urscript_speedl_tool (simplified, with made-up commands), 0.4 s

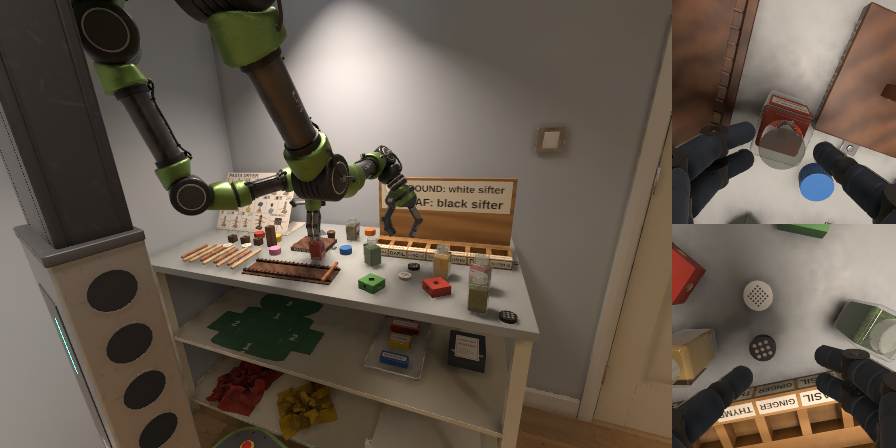R 190 346 933, 0 100 0, -86 0 52, 47, tips 0 -32 145, 12 31 147, -12 31 147. L -96 373 1053, -1 100 0, 14 0 99, 44, tips 0 31 145, 12 -30 146, -12 -30 146. Base. Camera 478, -2 31 95, 100 6 0

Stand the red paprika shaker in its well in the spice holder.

right: speedl(in_tool([0.000, 0.000, 0.000, 0.00, 0.00, 0.00]), a=5)
right: rq_move(161)
right: set_thumb([0.000, 0.000, 0.000])
right: set_index([0.000, 0.000, 0.000])
right: set_middle([0.000, 0.000, 0.000])
left: speedl(in_tool([-0.001, 0.000, 0.002, 0.00, 0.00, 0.00]), a=5)
left: rq_move(194)
left: set_thumb([0.000, -0.011, 0.000])
left: set_index([0.000, 0.010, 0.000])
left: set_middle([0.000, 0.010, 0.000])
set_base([0.000, 0.000, 0.000])
